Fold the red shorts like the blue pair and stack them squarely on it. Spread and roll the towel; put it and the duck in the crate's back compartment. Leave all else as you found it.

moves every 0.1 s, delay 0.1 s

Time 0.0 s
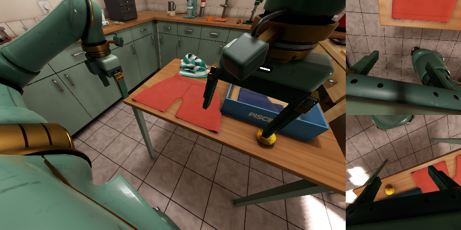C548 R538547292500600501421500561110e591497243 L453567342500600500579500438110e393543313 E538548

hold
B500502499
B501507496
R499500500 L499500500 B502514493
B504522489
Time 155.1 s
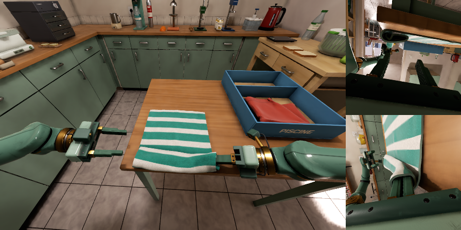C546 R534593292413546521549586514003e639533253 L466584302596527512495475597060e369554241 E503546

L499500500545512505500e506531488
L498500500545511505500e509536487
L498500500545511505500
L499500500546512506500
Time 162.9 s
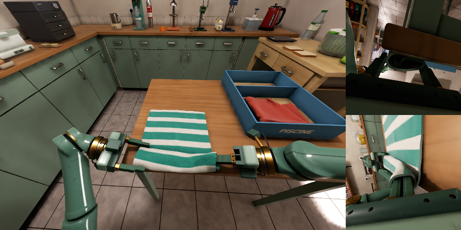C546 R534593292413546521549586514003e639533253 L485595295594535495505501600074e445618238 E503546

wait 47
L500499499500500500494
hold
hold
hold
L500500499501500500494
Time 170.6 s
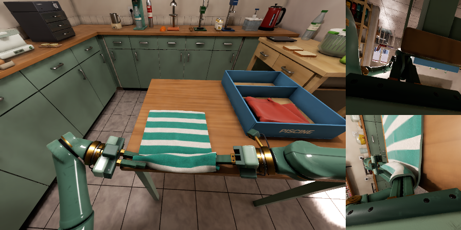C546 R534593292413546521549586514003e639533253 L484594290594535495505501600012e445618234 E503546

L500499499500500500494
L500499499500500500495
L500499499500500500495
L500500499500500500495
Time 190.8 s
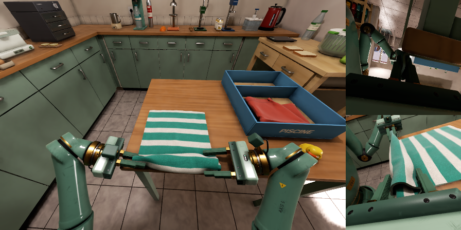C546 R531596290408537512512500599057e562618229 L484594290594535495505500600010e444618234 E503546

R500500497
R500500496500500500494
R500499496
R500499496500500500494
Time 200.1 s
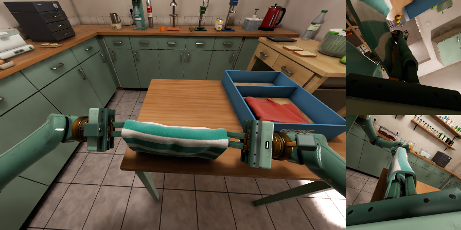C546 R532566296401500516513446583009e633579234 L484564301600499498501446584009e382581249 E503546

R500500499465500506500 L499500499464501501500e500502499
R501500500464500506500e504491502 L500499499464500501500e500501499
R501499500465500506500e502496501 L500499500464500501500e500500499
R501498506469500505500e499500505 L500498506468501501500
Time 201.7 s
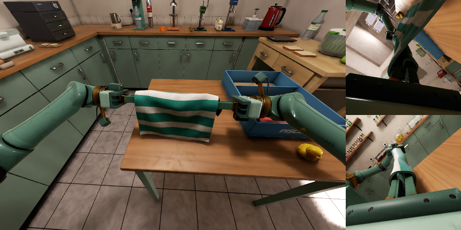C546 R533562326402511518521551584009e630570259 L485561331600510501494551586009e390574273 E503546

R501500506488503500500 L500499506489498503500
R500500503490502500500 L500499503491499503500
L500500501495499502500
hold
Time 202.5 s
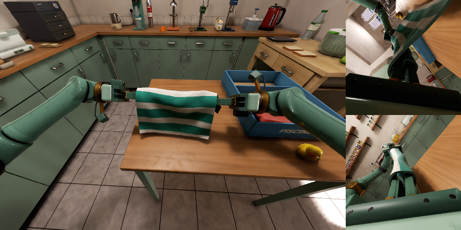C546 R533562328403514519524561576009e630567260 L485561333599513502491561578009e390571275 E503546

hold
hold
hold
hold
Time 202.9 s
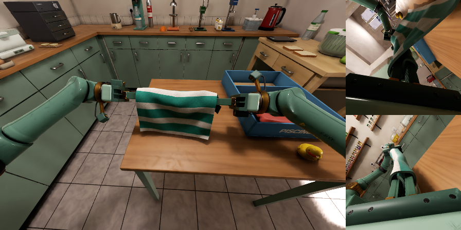C546 R533562328403514520524561576009e630567260 L485561333599513502491561578009e390571275 E503546

hold
hold
hold
hold
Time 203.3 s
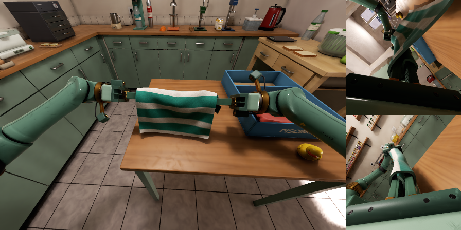C546 R533562328403514520524561576009e630567260 L485561333599513502491561579009e390571275 E503546

hold
hold
hold
R501500499499500500500 L500500499498499500500
R500502497497501499500 L500502497497499501500
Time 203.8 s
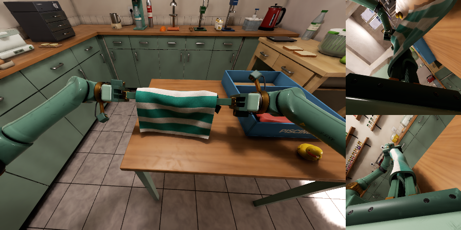C546 R533562328403514519524561576009e630567260 L485561333599513502490561578009e390571275 E503546

R500504495495501498500 L500504494495499503500e494493497
R499505493494501498500 L500505492494499503500e491488497
R500507491494502498500 L500505491494498503500e490486496
R499508490493502498500 L500507491494498503500e491486496
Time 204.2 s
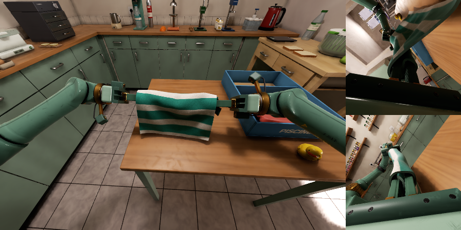C546 R533564326404517520526565571009e632564259 L485563331599516503487566574009e387567273 E503546

R500507490493502498500 L500507490494499504500e491485496
R500509489493502498500 L500509488493499504500e491483496
R500510488492502498500 L500510487492498504500e490482495
R499511487491502498500 L499511486492498504500e490482494
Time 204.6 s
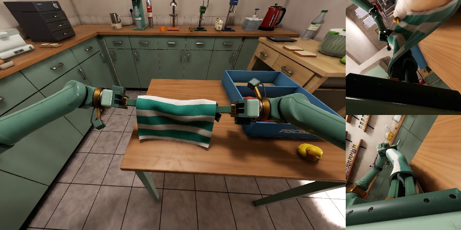C546 R533568321405522521530571564009e635557257 L485567326598521503482572567009e383560272 E503546

R499512486491503497500 L499512485492498504500e491483494
R499513484492503497500 L499513484492498504500e492484494
R500514483492503498500 L500514483492498504500e492483494
R500515484491502498500 L500514483492497504500e494484495
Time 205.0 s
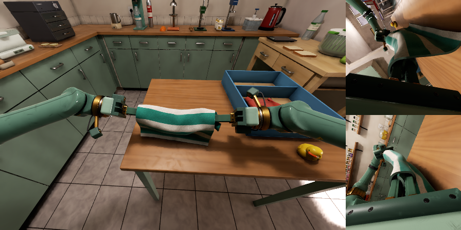C546 R533573315406527522535577554009e638550254 L485572320596527504476578558009e380553269 E503546

R499514485491502498500 L500513484492497504500e495485496
R499513485492503497500 L499513485492498504500e496484497
R499512486492503497500 L499512486492498504500e497484498
R500510487493502498500 L499510487493498504500e497487498
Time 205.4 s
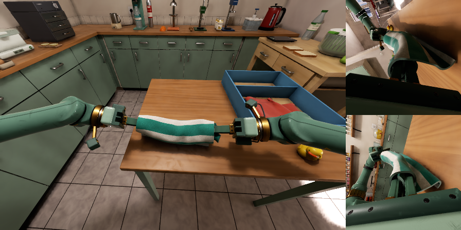C546 R532580309408533522539581543009e639544254 L485578314595532505470582548009e378547268 E503546

R500510489494502499500 L499510488494498503500e498492498
R500509489494502499500 L499509489495498502500e500494499
R499509489494502499500 L499509489495499502500e499493499
R499509490494501498500 L499509490495499503500e499492500
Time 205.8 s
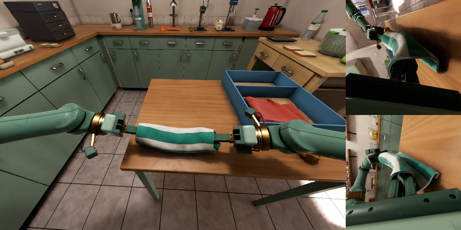C546 R532584304409536521541584535009e639541253 L485582309594535505466585541009e377544267 E503546

R500509491495501498500 L500509490494498503500e499492500
R500508491495502499500 L500508490494498503500e499492500
R500508490494502499500 L499507491495499502500e499493500
R500508491494502499500 L499507491495499502500e501495501
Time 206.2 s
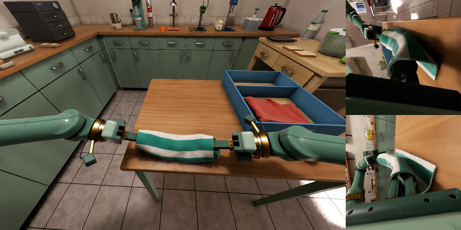C546 R532588300410539520543586528009e639539254 L485586305592538504463586534009e377541267 E503546

R499508492495502499500 L499508492494498502500e500493501
R499507492495502499500 L500507492495498503500e501493502
R500506493495502499500 L500505493495498503500e501492502
R500503496496501499500 L500503496
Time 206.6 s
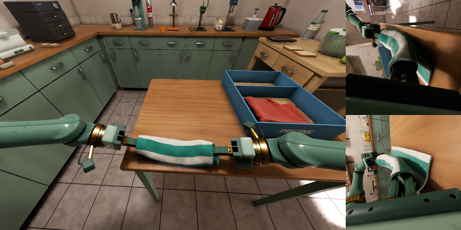C546 R532591297411541520545587520008e638538255 L485589302591541503460587527009e377538268 E503546

hold
hold
hold
hold
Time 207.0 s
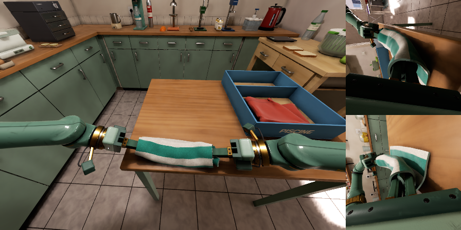C546 R532591297411542519546587518008e638537255 L485590302591542503459587525009e378538268 E503546

L500500499500500500509
L500501499501500500510
L500501500501500500508
L499500500501501500500
L497499499502501500500
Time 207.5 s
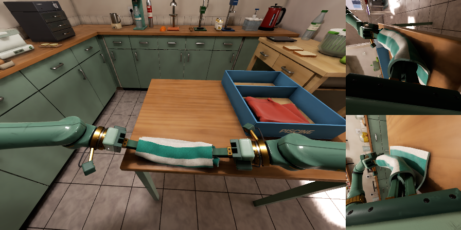C546 R532591297411542519546587518008e638537255 L485590302591542503459587527015e378539268 E503546

L495498499503501499500
L491497499503501499500
L487496500503501500500
L484494500504501500500
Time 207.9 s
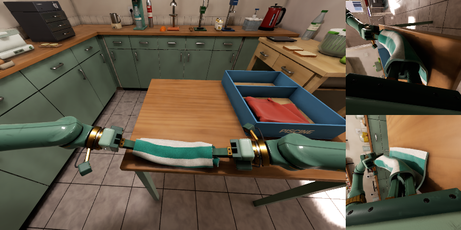C546 R532591297411542519545587518009e638537255 L481589301591541504460586532017e375539264 E503546

R501500500 L483493500504501500500
L484494500504501500500
L485495500504501499500
L486495500507501498500
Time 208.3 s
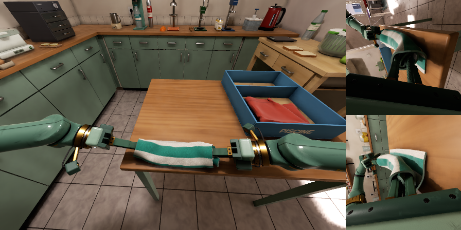C546 R532591297411542519546587518008e638537255 L474587301592540505461584538017e372540256 E503546

L487495500510502497503
L488495501512502497503
L490495502512501497500e497508485
L492497501509501497500e497510486
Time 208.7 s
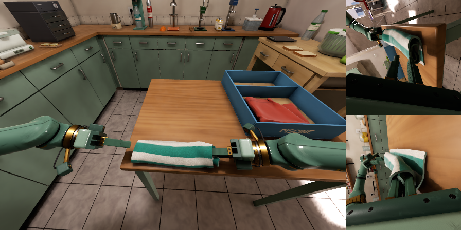C546 R532591297411542519546587518008e638537255 L469585302593536509465578552020e370542249 E503546

L494498500506501497500e498509490
L495498501505500498500e500508492
L496497501505500498500e499508491
L496498501505500499500e499506493
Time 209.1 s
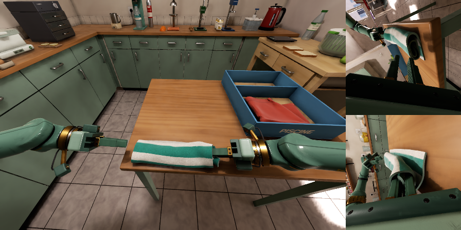C546 R532591297411542519546587518008e638537255 L467584302594533511467574558020e369546245 E503546

L497499501
hold
hold
hold
hold
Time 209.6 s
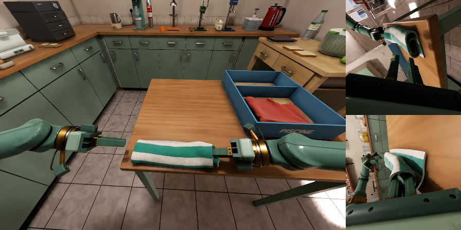C546 R532591297411542519546587518008e638537255 L466584302594532512467573560020e369546244 E503546

hold
L500500499
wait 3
L499499499504501499513
Re500499500 L497499500509502499500e500506495
L496499500511503499525e500510493
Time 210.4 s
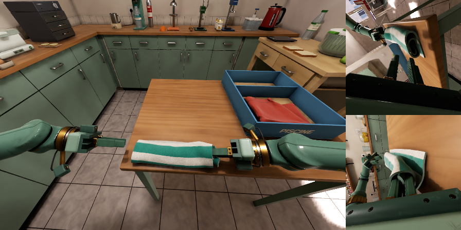C546 R532591297411542519546587518008e638537255 L466584302594531512469570565033e369547244 E503546

L494500500513503499500e500512491
L493499501515503499513e500512490
L494499501515504499500e500511492
L495498500517505499500e500512491
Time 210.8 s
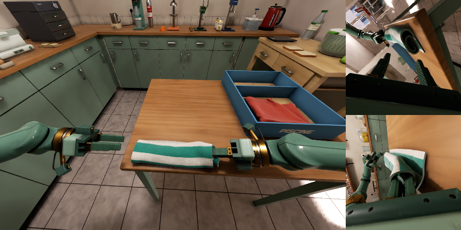C546 R532591297411542519546587518008e638537255 L464584302595528512474555579060e369552240 E503546

L497499500528507501500e503524488
L498500500539510504500e508542483
L498500500545511505500e513549483
L498500500545511506500
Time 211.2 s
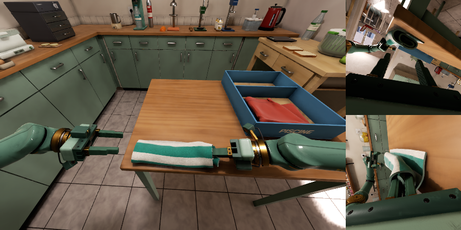C546 R532592297411542519546587518008e638537255 L463584302596527512486508599060e372566234 E503546

L500500500545512506500e514535492
L500500500545512506500
L500500500545512505500
L500500500545513506500
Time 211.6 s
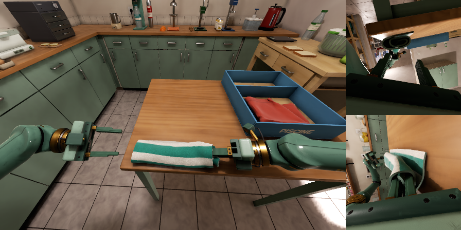C546 R532591297411542519546587518008e638537255 L463584302596527512505445583060e378580231 E503546

L500500500545513506500e519529498
L500500500546512506500
L500500499545512505500
L500499499542512505500e520522501
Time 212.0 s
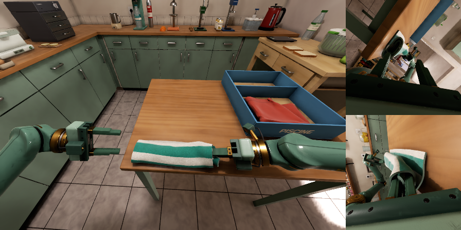C546 R532591297411542519546587518008e638537255 L463584302596527512522407528060e387592230 E503546

L500499500526508504500
L500500500510503502500
hold
hold
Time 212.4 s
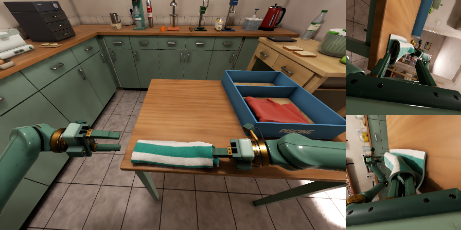C546 R532592297411542519546587518008e638537255 L463584302596527512527404504060e390595231 E503546

L500499500520505502500
L500500500540511505500e520519502
L500500499549513506500
L500500499550514506500e526520505
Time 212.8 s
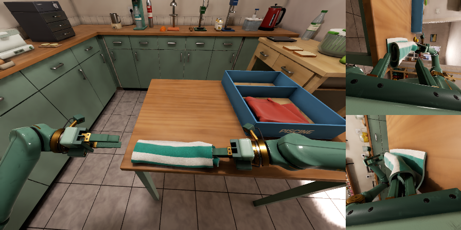C546 R532592297411542519546587518008e638537255 L463584302596527512529415457060e397601231 E503546

L500500499550514507500
L500500500549513507500e526517507
L500500500550514507500
L501500500550514507500e526514509
